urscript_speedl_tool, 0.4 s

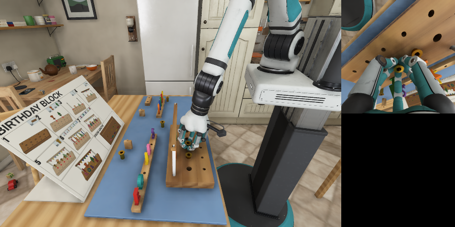R 59 417 471, -21 98 1, -98 -21 5, 12, tips 0 -14 146, 14 -5 147, 9 11 147, -8 11 146, -13 -5 147. Base. Camera 473, -1 51 86, 100 2 0

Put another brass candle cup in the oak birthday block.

speedl(in_tool([0.000, 0.000, 0.000, 0.00, 0.00, 0.00]), a=5)
rq_move(241)
set_thumb([0.000, -0.007, 0.002])
set_index([0.011, -0.002, 0.005])
set_middle([0.004, 0.004, 0.003])
set_ring([-0.005, 0.006, 0.004])
set_little([-0.010, 0.000, 0.005])
set_base([0.000, 0.000, 0.000])
